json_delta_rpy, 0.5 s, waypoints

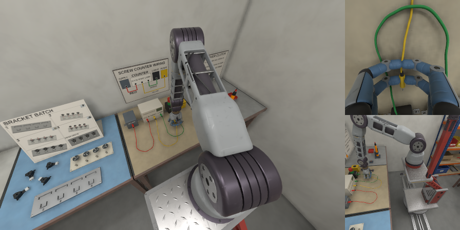R 683 -123 10, 0 0 -100, 20 98 0, 0, tips 19 -7 130, 18 5 130, -18 10 128, -18 -12 128. Base. Head -27 49. Camera 188 155 772, 59 -30 -75, -45 -89 0

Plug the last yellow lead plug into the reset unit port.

{"arm": {"position": {"x": 28.9, "y": -73.3, "z": 49.2}, "rotation": {"roll": -0.1, "pitch": -0.2, "yaw": 5.3}, "thumb": {"thumb_x": -0.1, "thumb_y": 17.5, "thumb_z": -13.9}, "index": {"index_x": 0.0, "index_y": -26.3, "index_z": -22.8}, "middle": {"middle_x": 0.0, "middle_y": -25.0, "middle_z": -18.0}, "ring": {"ring_x": 0.0, "ring_y": 25.8, "ring_z": -18.0}}, "base": {"forward": 0.0, "left": 0.1, "turn_left": 0.0}}
